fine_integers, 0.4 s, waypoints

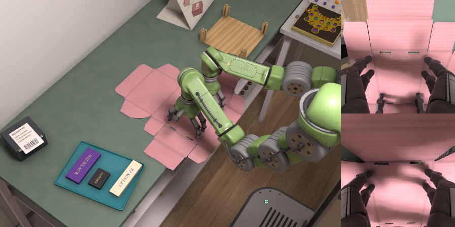R 525 -70 15, 0 0 -100, -100 0 0, 115, tips 18 -65 147, 18 67 146, -18 66 146, -18 -65 147. L 519 86 44, 0 0 -100, 100 -3 0, 115, tips 18 65 147, 18 -65 146, -18 -65 146, -18 65 147. Base. Camera 58 916 1365, 33 -51 -80, -82 -57 3
52464,-7038,1534,22166,-22260,-72,11545,1822,-6479,14674,1842,6667,14606,-1842,6643,14617,-1842,-6543,14655,51858,8603,4432,-22564,-21853,-40,11453,1840,6538,14655,1842,-6515,14632,-1842,-6497,14637,-1842,6490,14652,0,0,0

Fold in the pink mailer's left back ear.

52182,-7078,671,22111,-22344,-25,11260,1822,-6581,14676,1842,6356,14704,-1842,6337,14715,-1842,-6503,14706,53500,10416,6656,-19660,-24462,1273,8609,1840,5179,14665,1842,-4817,14635,-1842,-4800,14640,-1842,4910,14654,-1,-4,-1
